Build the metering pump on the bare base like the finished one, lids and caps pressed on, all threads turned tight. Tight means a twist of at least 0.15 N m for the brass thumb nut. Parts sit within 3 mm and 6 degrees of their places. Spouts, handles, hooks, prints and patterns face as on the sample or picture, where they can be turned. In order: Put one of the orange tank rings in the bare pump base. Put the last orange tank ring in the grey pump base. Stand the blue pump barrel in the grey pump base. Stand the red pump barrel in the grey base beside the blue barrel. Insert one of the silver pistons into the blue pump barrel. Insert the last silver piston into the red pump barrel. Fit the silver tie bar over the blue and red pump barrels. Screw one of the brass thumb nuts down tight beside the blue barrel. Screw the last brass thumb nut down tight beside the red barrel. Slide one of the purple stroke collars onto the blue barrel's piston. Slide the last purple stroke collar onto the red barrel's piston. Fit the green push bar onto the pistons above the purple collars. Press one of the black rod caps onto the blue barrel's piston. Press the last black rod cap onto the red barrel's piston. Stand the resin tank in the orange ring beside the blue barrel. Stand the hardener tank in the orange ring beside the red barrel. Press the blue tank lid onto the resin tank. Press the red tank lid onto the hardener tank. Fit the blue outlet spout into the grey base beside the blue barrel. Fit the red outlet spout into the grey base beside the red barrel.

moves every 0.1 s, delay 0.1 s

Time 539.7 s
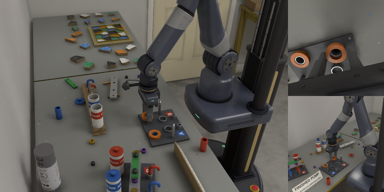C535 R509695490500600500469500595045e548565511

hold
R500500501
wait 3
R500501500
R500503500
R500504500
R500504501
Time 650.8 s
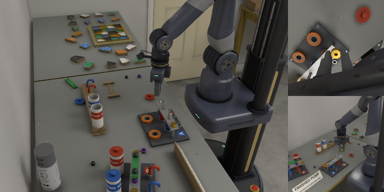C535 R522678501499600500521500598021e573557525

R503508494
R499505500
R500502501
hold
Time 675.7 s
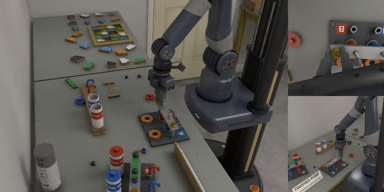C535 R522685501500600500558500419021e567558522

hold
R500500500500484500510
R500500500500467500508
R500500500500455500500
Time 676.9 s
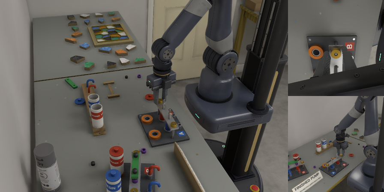C535 R522685501500600500562500578029e567558522

R500499501500446500500
R500500501500445500500
R500500501500446500500
R500500500500446499500
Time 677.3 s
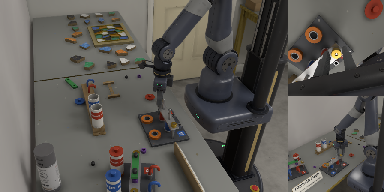C535 R522684501499600500495500600029e567558522

R500500500500446499500
R500500500500445500500
R500500501500445500500
R500500501500445500500
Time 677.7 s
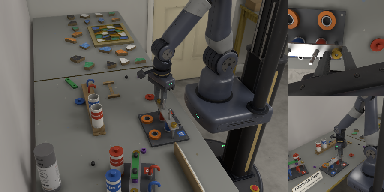C535 R522685501500600500424500565029e567558522

R500499501500445500500
R500499500500445500500
R500500500500446500500
R500500500500445500500
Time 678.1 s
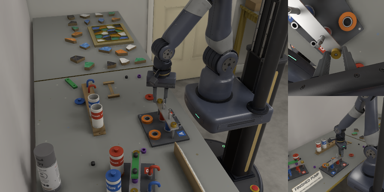C535 R522684501500600500401500488029e567558522

R501500501500446500500
R501500501500446500500
R500500501500445500500
R500499500500445500500
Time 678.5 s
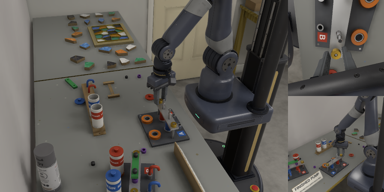C535 R522685501500600500441500420029e567558522

R500499500500447500500
R500500500500453500500
R500500501500463500483
R500500501500493500500
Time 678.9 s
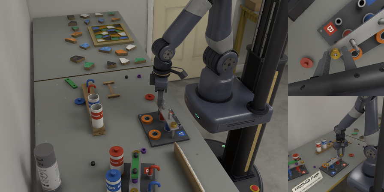C535 R522685501500600500510500401029e567558522

R500500501499524500500
R500500500499543500500
R500500500500551500500
R500500500500553500500
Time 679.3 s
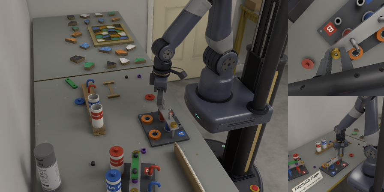C535 R522685501500600500473500404021e567558522

R500500500500555500500
R500500500500555500500
R500500500500554500500
R500500500500554500500
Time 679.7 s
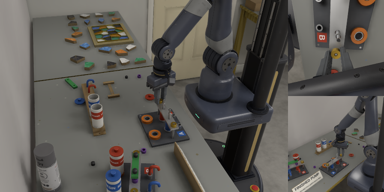C535 R522685501500600500411500455021e567558522

R500500500500554500500
R500500500500555500500
R500500500500555500500
R500500500500555500500
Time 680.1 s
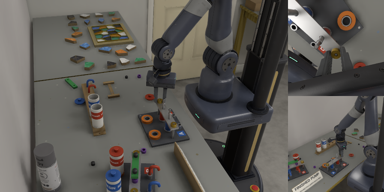C535 R522685501500600500406500534021e567558522

R500500500500555500500
R500500500500554500500
R500500500500554500500
R500500500500555500500
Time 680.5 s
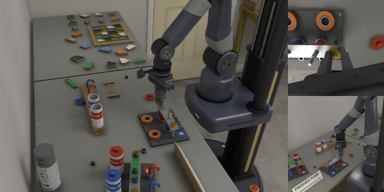C535 R522685501500600500460500592021e567558522

R500500500500555500500
R500500500500555500500
R500500500500555500500
R500500500500555500500
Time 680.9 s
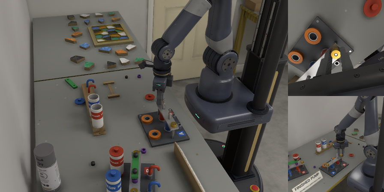C535 R522685501500600500539500592021e567558522

R500500500500555500500
R500500500500554500500
R500500500500554500500
R500500500500555500500
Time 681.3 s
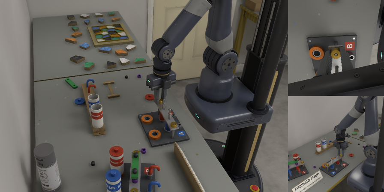C535 R522685501500600499594500533021e567558522

R500500500500555500500
R500500500500554500500
R500500500500553500500
R500500500500547499500
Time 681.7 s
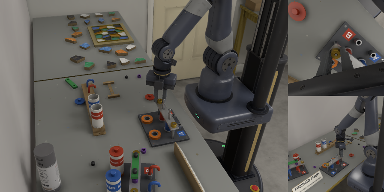C535 R522685501499600500589500454021e567558522

R500500500500539499500
R500500500500523500500
hold
hold
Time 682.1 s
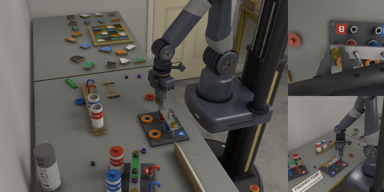C535 R522685501500600500559500419021e567558522

R500500500500500500500
hold
R500500500500498500510
R500500500500484500508
R500500500500468500500
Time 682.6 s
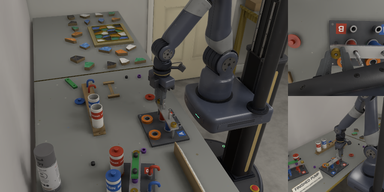C535 R522685501500600500562500421029e567558522

R500500500500457500500
R500500500500450500500
R500500501500446500500
R501499501500445500500
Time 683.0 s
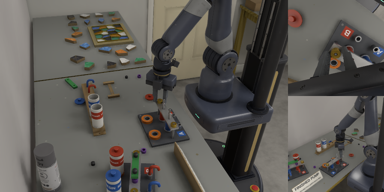C535 R521685501500600500597500477029e567558522

R501499501500445500500
R500500500500445500500
R500500500500445500500
R500500500500446500500
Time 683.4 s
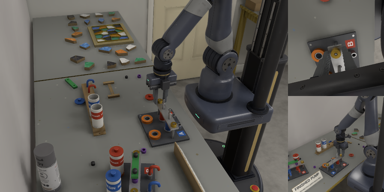C535 R522685501500600500583500555029e567558522

R500500501500445500500
R500500501500445499500
R500500501500446499500
R500500500500445500500
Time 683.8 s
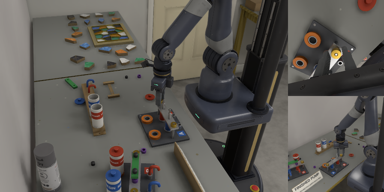C535 R522685501500600500516500599029e566558522

R500499500500445500500
R500499500500445500500
R500500501500445500500
R500500501500446500500
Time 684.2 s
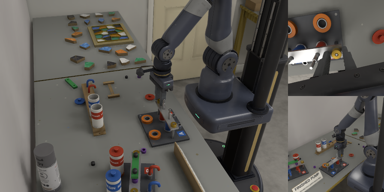C535 R522685501500600500438500579029e567558522

R500500500500446500500
R500500500500445500500
R500500501500446500500
R500499501500446500500
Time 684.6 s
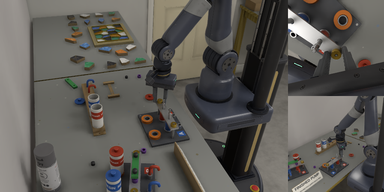C535 R522685501500600500400500508029e567558522

R500499500500446500500
R500500500500445500500
R500500501500446500500
R501500501500446500500
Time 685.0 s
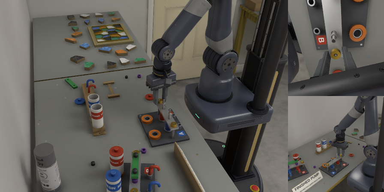C535 R521685501500600500426500433029e567558522

R501500500500446500500
R500500500500447500500
R500499501500452500500
R500499501500463500483
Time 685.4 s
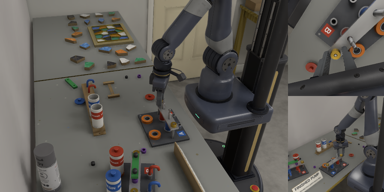C535 R522685501500600500496500400029e567558522

R500500500500493500500
R500500500500523500500
R500500500499543500500
R500500500499552500500
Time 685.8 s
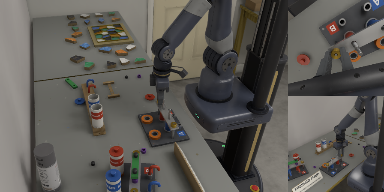C535 R522685501500600500493500400021e567558522

R500500500500555500500
R500500500500556500500
R500500500500555500500
R500500500500555500500
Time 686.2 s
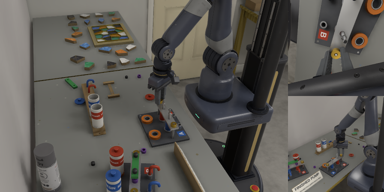C535 R522685501500600500422500437021e567558522

R500500500500555500500
R500500500500555500500
R500500500500555500500
R500500500500555500500
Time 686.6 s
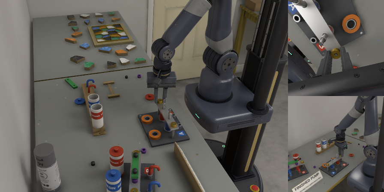C535 R522685501500600500401500513021e567558522

R500500500500555500500
R500500500500554500500
R500500500500554500500
R500500500500554500500
